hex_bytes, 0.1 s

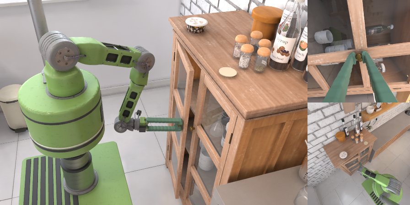R 157 1097 1178, 100 5 5, 5 -100 0, 22. Camera 1898, 1 62 78, 100 -2 0

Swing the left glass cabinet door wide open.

80F8017288037CD7F9FFD
